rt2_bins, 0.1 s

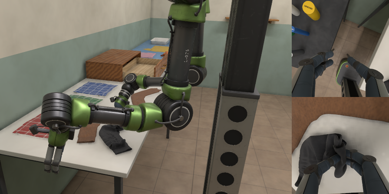R 413 -171 20, 8 20 -98, -36 -91 -21, 2, tips 0 -8 140, 12 11 144, -12 11 144. L 433 373 150, 20 6 -98, 26 -97 0, 34, tips 0 26 145, 12 -25 147, -12 -25 147. Base. Camera 21 938 642, 20 -91 -37, -97 -23 3

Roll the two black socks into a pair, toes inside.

0 128 128 128 131 125 128 251 128 127 128 128 128 129 128 130 130 128 128 128 128 128 128 186 128 128 128 128 128 128 128 128 128 128 128 128
